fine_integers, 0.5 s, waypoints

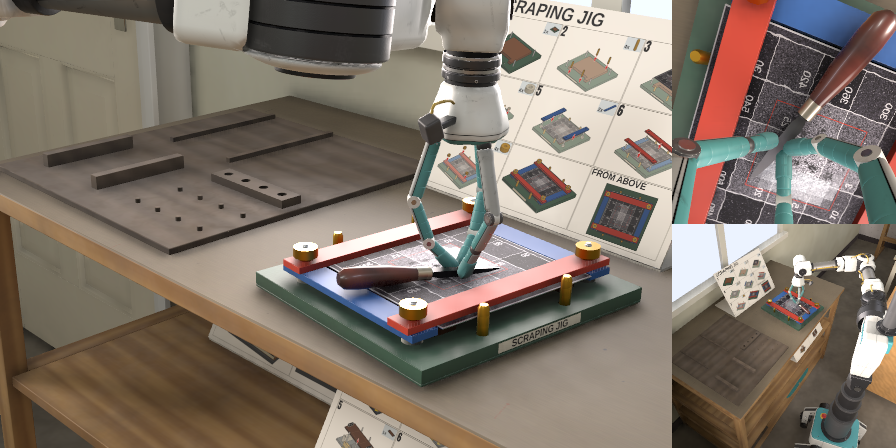R 452 -535 50, -2 2 -100, 53 85 0, 5, tips 0 -12 199, 2 5 198, -8 4 198. Base. Camera -530 -983 508, 80 49 -36, 52 -85 0
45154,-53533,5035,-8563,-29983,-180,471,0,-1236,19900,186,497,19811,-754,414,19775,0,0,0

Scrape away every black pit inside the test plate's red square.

47821,-46993,4763,-325,-31120,-18,0,0,-597,19756,-258,-142,19586,-218,172,19665,-5,18,-5
